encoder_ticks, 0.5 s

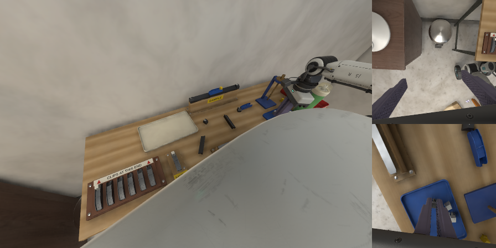R joints 87 111 -103 87 -88 74 -74, 212 -676 833, 0 0 -100, 76 -65 0, 11. L joints 15 122 -4 99 123 -97 6, 323 493 1125, 0 0 -100, 0 -100 0, 128. Torso joints 348. Base. Head -35 52. Camera 132 -43 1310, 50 -35 -79, -57 -82 0
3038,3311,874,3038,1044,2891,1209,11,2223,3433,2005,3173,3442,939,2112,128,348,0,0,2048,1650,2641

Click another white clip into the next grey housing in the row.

3063,3344,974,3129,1020,3010,1298,0,2224,3431,2002,3176,3440,942,2113,128,351,0,0,2048,1651,2641
